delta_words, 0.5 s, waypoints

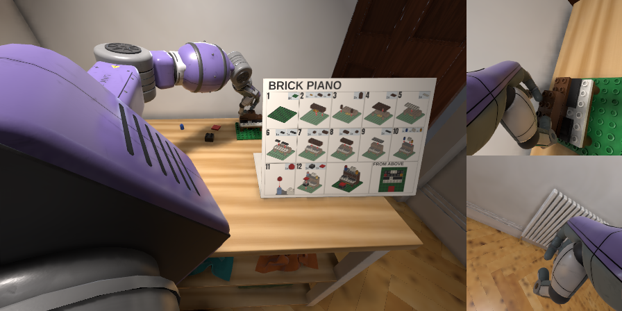R 527 65 -346, 1 100 0, 98 -1 -18, 7, tips 17 31 107, 18 63 108, 6 44 74, -10 40 66. L 56 324 659, -19 96 19, -66 2 -75, 16, tips 17 -26 105, 17 -68 107, 6 -45 63, -10 -43 56. Base. Head 60 40. Camera 392, 0 64 77, 100 0 0

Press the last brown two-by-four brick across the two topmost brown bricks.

R right 1 down 1 away 1 tipaway 0 close 1t500501500i500500500m500500500r500500500 L left 2 down 24 tipleft 1 close 16t501496499i501507499m500500500r500500500 B500500500
